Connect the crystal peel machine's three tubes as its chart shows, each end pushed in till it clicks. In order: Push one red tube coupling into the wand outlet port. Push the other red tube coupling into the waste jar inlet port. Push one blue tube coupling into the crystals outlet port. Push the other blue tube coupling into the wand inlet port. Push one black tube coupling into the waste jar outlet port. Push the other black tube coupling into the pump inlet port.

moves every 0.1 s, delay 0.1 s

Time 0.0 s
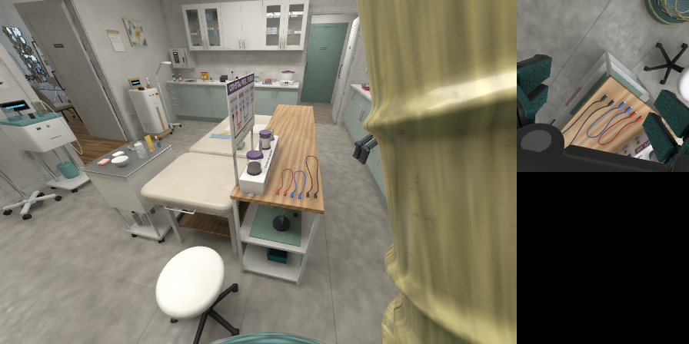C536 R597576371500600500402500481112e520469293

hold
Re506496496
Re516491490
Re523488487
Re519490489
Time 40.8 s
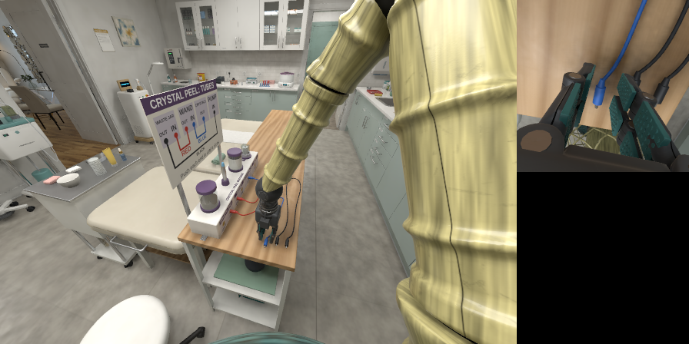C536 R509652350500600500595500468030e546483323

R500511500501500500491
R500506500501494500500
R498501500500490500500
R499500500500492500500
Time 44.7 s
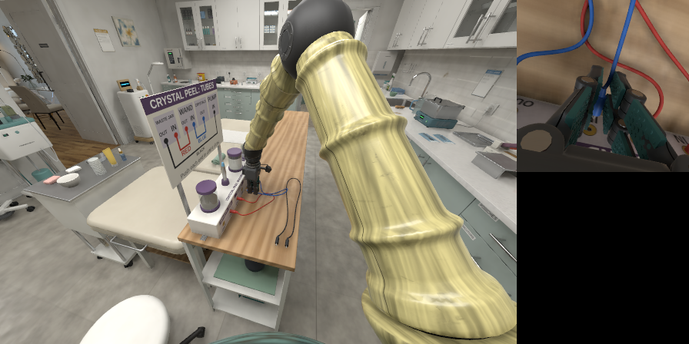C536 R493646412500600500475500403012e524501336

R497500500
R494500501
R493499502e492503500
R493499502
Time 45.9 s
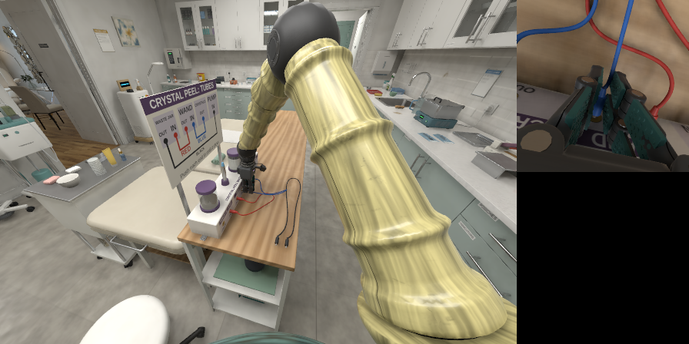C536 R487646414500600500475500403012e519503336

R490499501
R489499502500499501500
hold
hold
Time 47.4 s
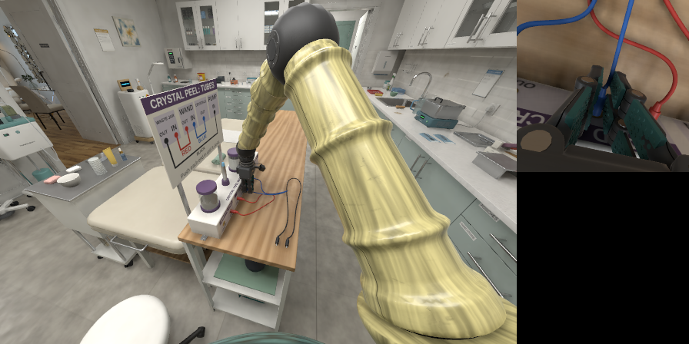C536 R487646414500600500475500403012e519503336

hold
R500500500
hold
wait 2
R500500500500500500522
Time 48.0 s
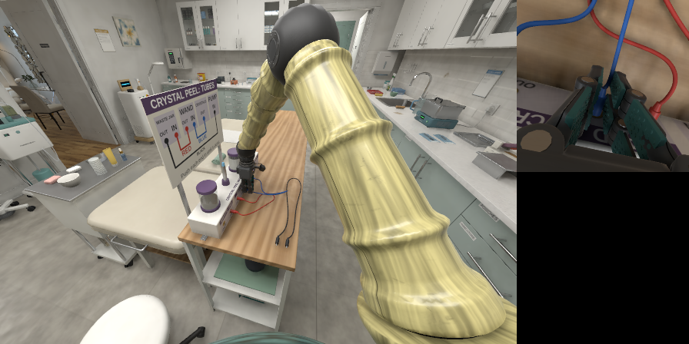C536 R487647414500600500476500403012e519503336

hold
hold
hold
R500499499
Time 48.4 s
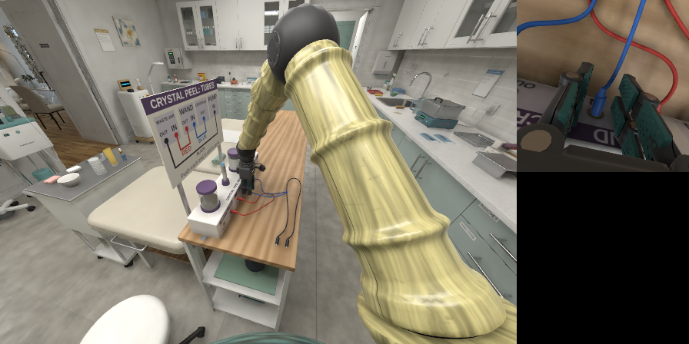C536 R487647414500600500476500403034e520503336

hold
hold
hold
R503491498500500500516
R507481495500499500500
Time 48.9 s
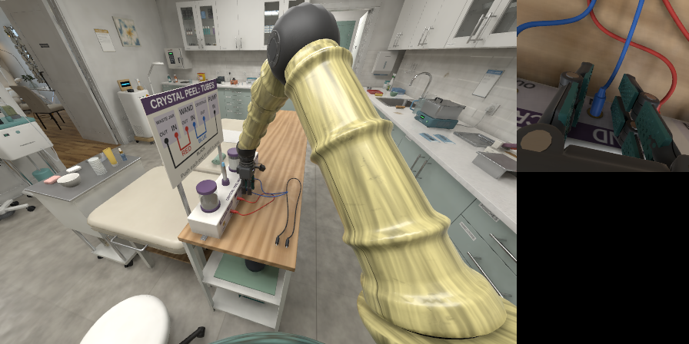C536 R487645414500600500476500403035e520502335

R513472488500495500500
R518471479499490500500
R526478467499482500500
R530488457500474500500
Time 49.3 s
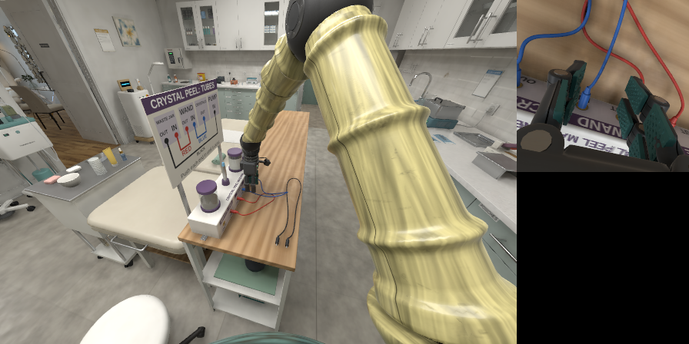C536 R495634405500600500491500400050e530491328

R530495454500469500500
R528499455499468499500
R526502457499467499500
R525502459499467500500
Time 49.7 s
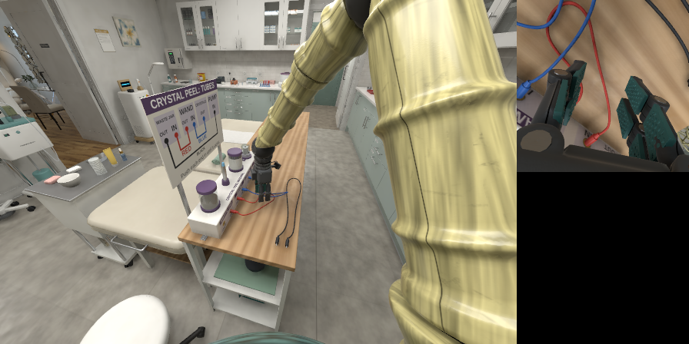C536 R507634386500600501537501407050e547482322

R525502459499467500500e535489488
R525502458499467500500e533490486
R525502457500468499500e535491485
R526502456500469499500e535492485
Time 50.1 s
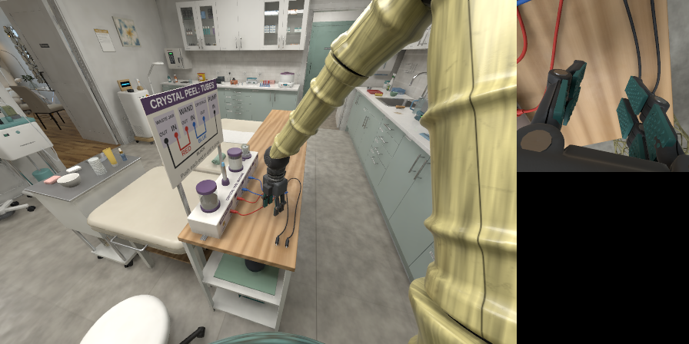C536 R519634369500600501577501436050e562477316

R526505458499472500500e529493487
R523509462499477500500e522496491
R517514472499483499500
R511517481499488499500
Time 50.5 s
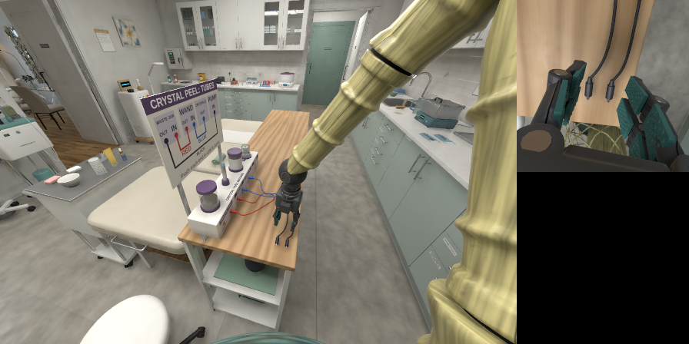C535 R528638353500600501594500467050e571476312

R506517490499494500500
R503514495500498500500
R501507498
hold
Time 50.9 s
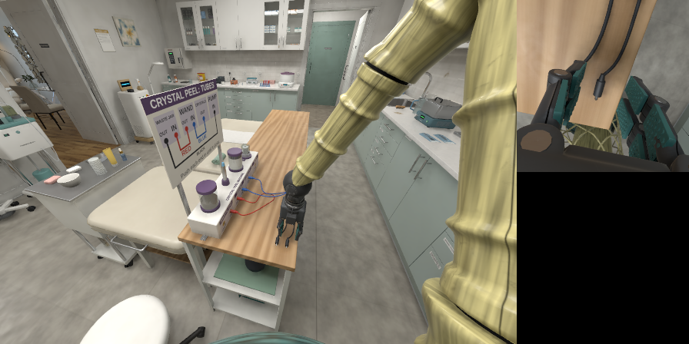C536 R530644350500600500596500472050e568477315

R499500500
hold
hold
hold
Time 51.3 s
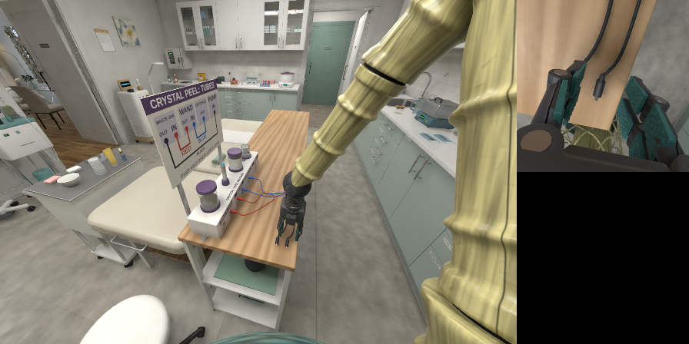C536 R530644350500600500596500472050e568478315

hold
R499499500
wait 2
R500500500
hold
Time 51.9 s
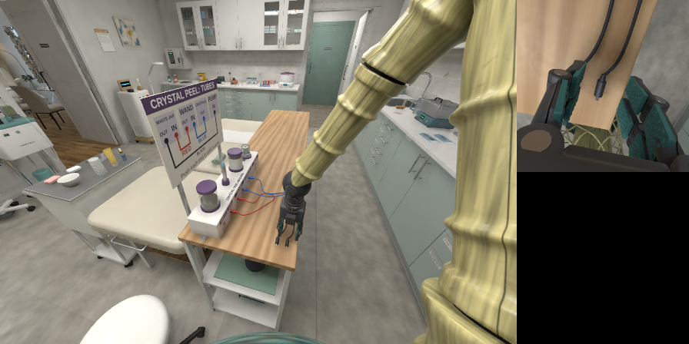C536 R530644350500600500596500472050e568478315

R501504499500503500474
R501510498500508500500
R501517498500511500500
R501520499500510500500
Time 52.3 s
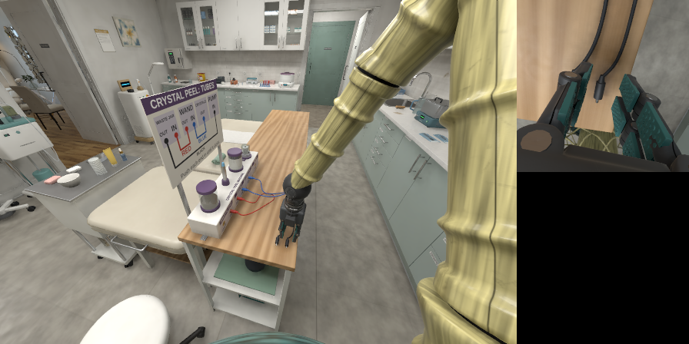C536 R530648350500600500593500463024e563479318

R501518499500507500500
R501514499
R499509500500495500497
R497504501500483500500
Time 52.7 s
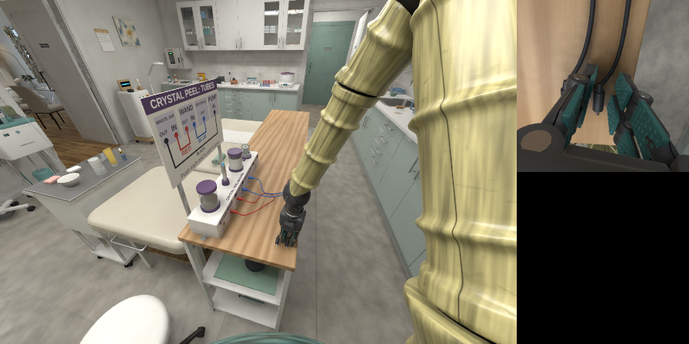C536 R531654350500600500592500460024e558483323

R497500501500481500476
R499500500500490500500
R499500500500497500500
hold
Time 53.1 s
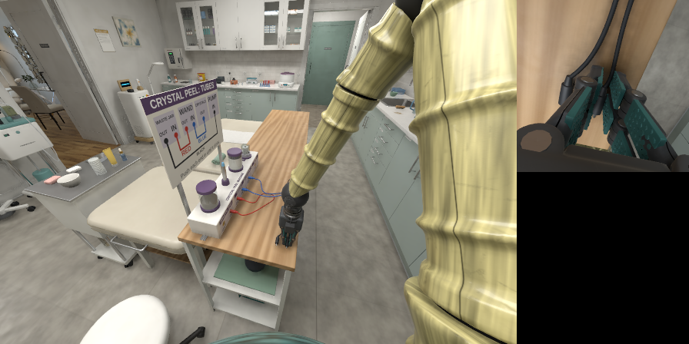C536 R530655350500600500597500476012e560483324

hold
hold
R499490500
R498479500500502500500
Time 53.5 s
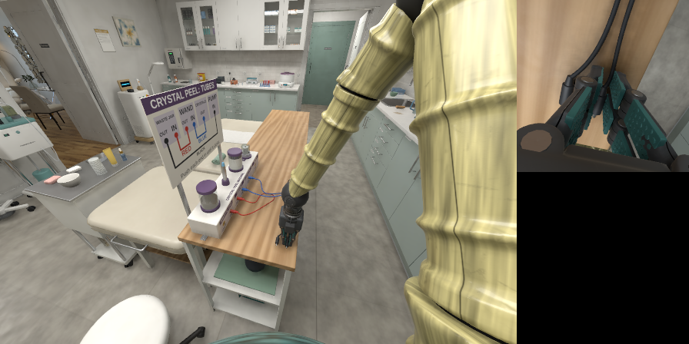C536 R530653350500600500597500476012e562483322

R492467501500511500500
R485463502500521500500
R473469504500528499500
R465480506500532500500e465488485
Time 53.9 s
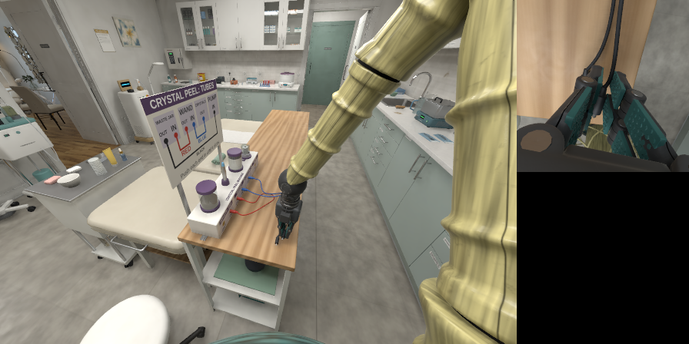C535 R523639351500600500587500451012e562475312

R462491506500534500500
R463497506500534500500
R464499506500534501500
R464499506500533501500
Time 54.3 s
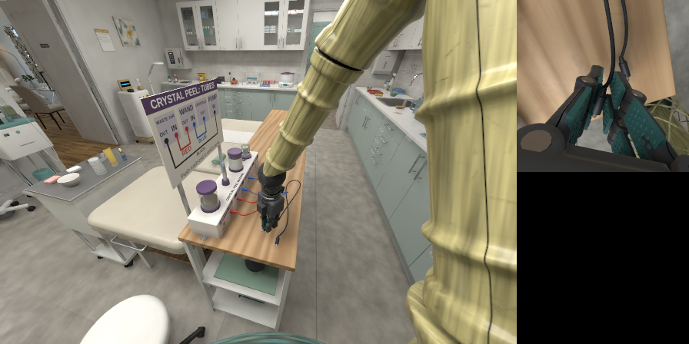C536 R507637353501600500552500415012e543473309

R463500506500534501500
R463501506500533500500
R461504507500533500500
R461508507500531501500
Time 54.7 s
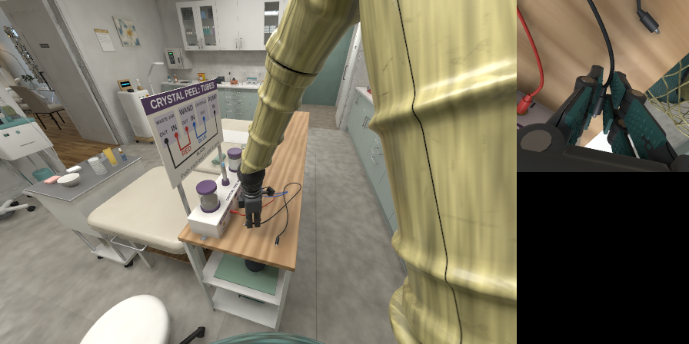C536 R491638356501600499505499400012e524476306

R466514506501525501500
R476517504501518500500
R486517503500510500500
R493513502500504501500
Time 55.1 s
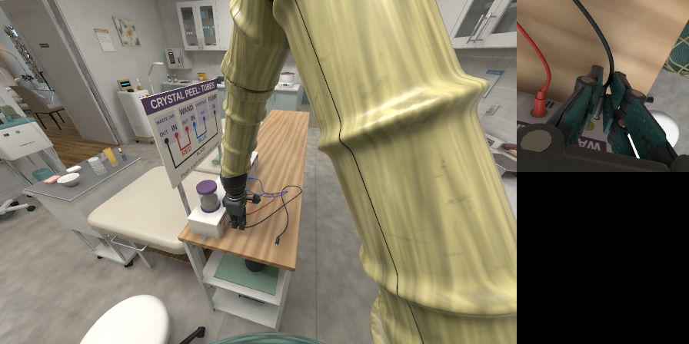C536 R480644358501600500476500403012e509482307

R498508501
hold
hold
hold
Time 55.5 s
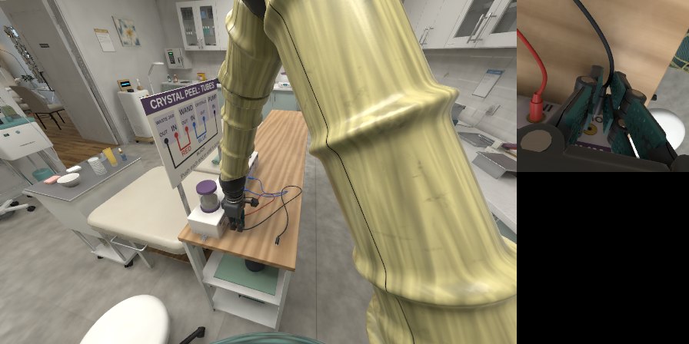C536 R479646358500600500475500403012e509483309

hold
R497500501e501501501
R494499501e502501502
R493499501e502501503
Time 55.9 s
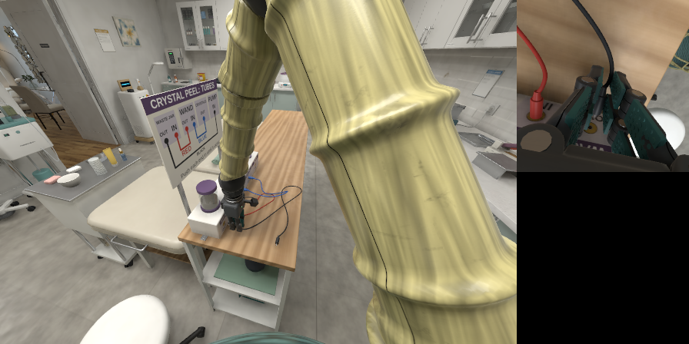C536 R478646358500600500475500403012e509483309

R493500502e502501504
R493500502e500502503
R493500501e498502501
R493500501e497502500
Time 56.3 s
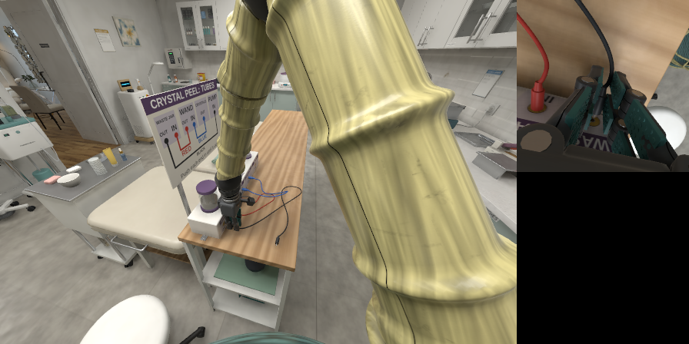C536 R475646359500600500475500403012e509484310

R494500501e497502500
R495500502e499501502
R493499501e502501504
R492499501e505501505
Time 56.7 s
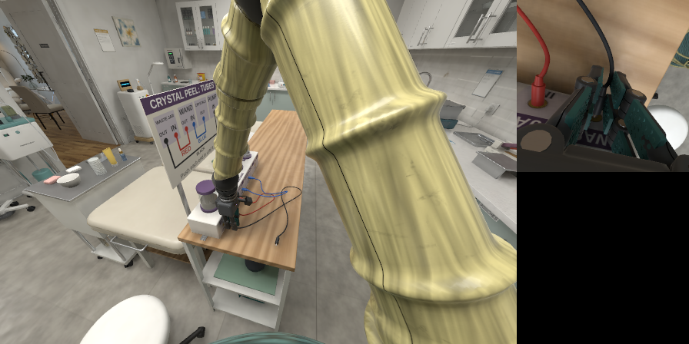C536 R473647359501600499475500403012e508485310

R491499501e505502505
R490499501e503502504
R489499502e501501502
Re501501502
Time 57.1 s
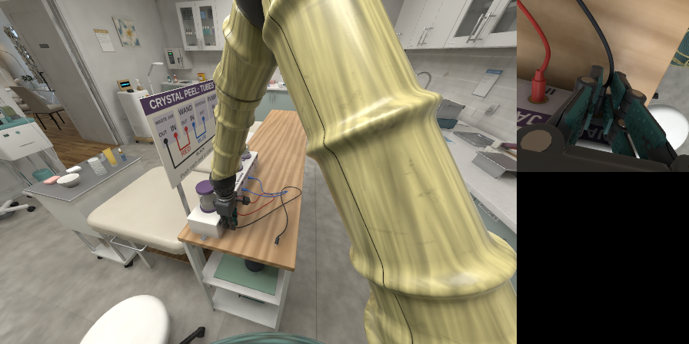C536 R472646360501600499475500403012e508485311

hold
hold
hold
R495499500
R498499499
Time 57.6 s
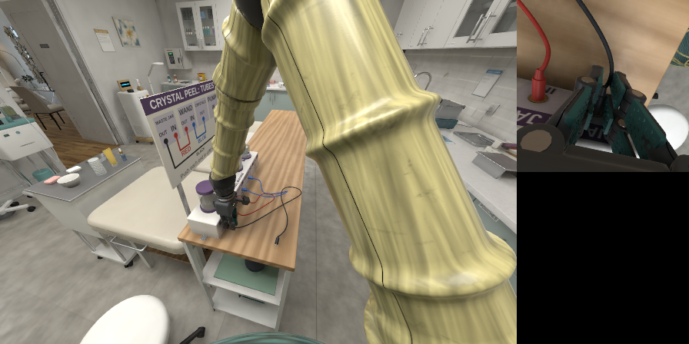C536 R472647360501600499475500403012e508485311

R500499499
R500499499
R500499498
hold
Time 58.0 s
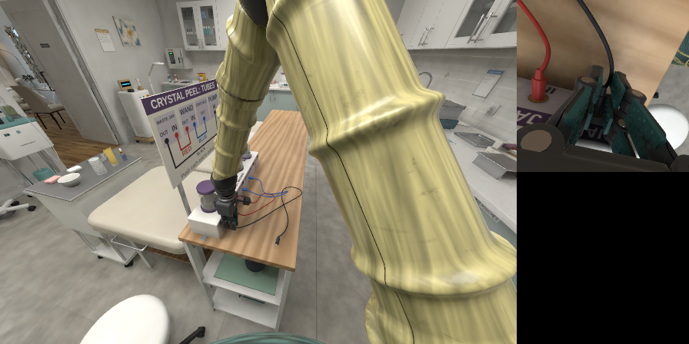C536 R472647360500600500475500403012e509485312

hold
R500500500500500500500
hold
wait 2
R500500500500500500522
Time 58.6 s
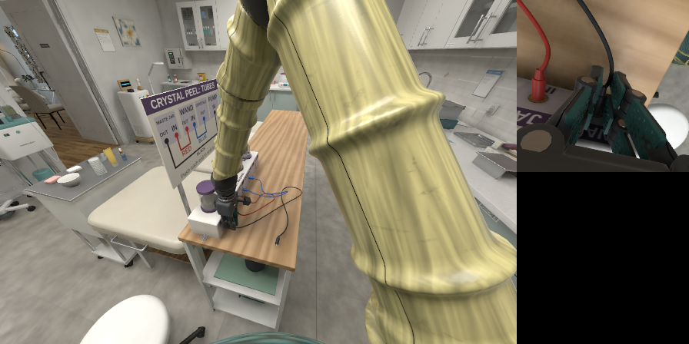C536 R472647360500600500475500403012e510485312

hold
hold
R500499499
hold
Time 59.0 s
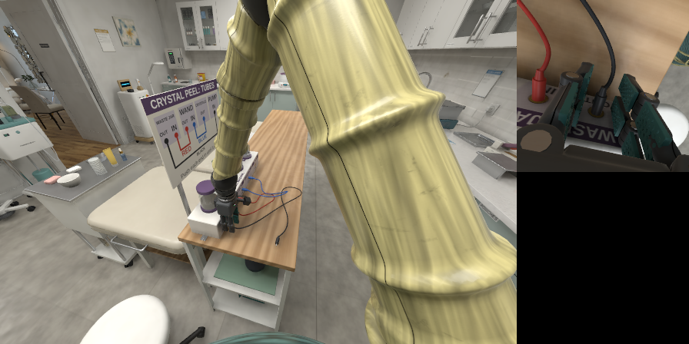C536 R472647360500600500475500403034e510485312

hold
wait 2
R499500500
R501497499500500500516
R505489498500499500500
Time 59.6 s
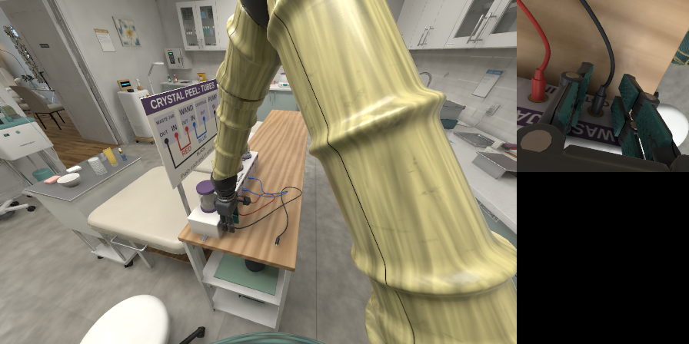C536 R472646360500600500475500403035e510485312

R512480497500496500500
R522474495500490500500
R529475495500482500500
R534484494500474500500
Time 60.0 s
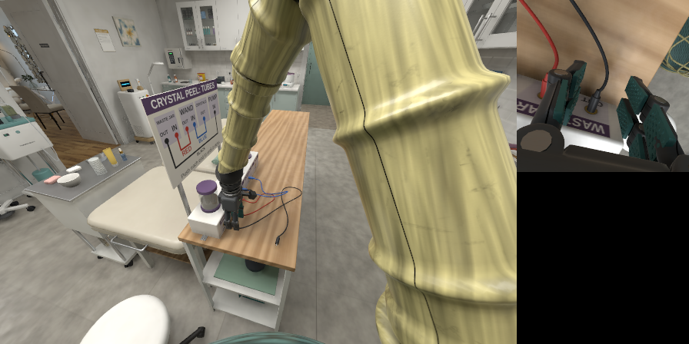C535 R481637358500600500490500401050e522477308

R535492495500468499500
R533497495500466499500
R530500495499467499500
R530501495499467499500
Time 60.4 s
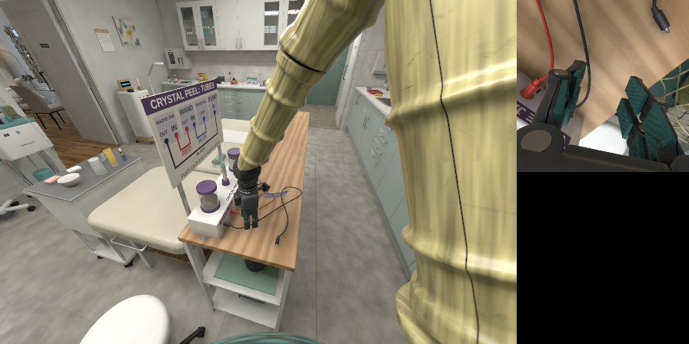C536 R495634356500600500538500407050e541475311

R530501496500467500500
R530501495500467500500
R530502495500467500500
R532506495500467499500
